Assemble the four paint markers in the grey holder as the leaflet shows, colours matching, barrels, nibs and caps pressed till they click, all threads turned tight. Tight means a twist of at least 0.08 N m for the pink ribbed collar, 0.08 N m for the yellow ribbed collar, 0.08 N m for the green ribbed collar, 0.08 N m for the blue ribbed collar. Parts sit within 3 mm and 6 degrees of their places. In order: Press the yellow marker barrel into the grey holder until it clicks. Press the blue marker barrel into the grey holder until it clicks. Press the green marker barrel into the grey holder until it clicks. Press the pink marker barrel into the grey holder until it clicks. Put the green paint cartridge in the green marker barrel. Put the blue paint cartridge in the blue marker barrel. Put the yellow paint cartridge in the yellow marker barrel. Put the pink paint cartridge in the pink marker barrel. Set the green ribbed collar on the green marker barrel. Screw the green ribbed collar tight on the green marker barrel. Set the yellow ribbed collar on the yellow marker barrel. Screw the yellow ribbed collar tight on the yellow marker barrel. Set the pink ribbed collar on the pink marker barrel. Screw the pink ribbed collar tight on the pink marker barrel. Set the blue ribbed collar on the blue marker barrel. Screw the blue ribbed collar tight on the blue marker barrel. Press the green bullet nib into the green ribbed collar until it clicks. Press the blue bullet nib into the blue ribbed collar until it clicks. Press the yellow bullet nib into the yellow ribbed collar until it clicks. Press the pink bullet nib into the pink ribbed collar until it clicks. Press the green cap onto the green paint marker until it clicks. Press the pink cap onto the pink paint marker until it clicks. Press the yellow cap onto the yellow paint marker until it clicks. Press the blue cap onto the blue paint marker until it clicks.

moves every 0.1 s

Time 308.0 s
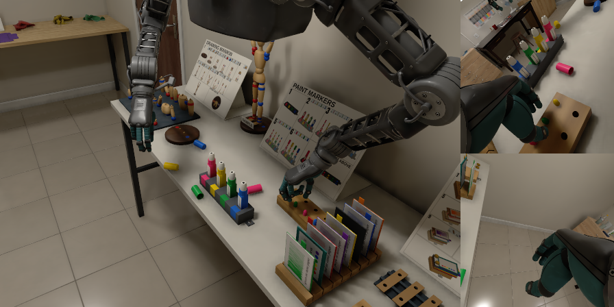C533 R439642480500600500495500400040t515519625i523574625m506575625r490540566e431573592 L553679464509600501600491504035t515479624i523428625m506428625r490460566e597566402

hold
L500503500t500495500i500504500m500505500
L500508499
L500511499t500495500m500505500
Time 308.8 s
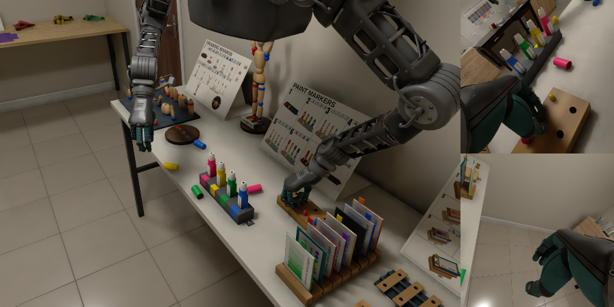C533 R439642480500600500495500400040t515519625i523574625m506575625r490540566e431573592 L553685464509600501600491504018t515470624i523436625m506438625r490460566e596569404

Lt500496500i500504500m500505500
Lt500496500i500504500m500505500
Lt500496500i500504500m500505500
Lt500496500i500504500m500505500
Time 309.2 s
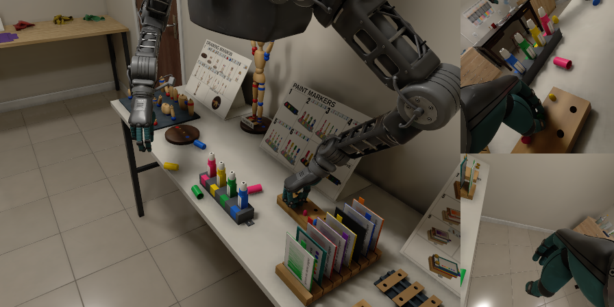C533 R439642480500600500495500400040t515519625i523574625m506575625r490540566e431573592 L553685463509600501600491504007t515465624i523441625m506445625r490460566e596570404

Lt500495500i500504500m500505500
Lt500500499i500504500m500501500
Lt500497499i500501500m500502499
Lt501490496i499503498m500505497r500500499
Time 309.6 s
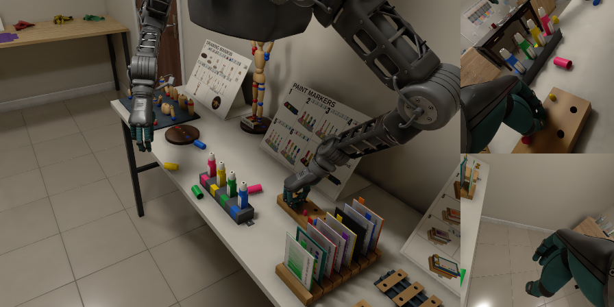C533 R439642480500600500495500400040t515519625i523574625m506575625r490540566e431573592 L553685463509600501600491504005t515464624i524443626m506446626r490460566e596570404

Lt501484495i499505497m500507496r500500497
L501494500t501488496i499505498m500506497
L500487501500499501500i499507498m499504498r500500497
L499480500m499501500r500500497
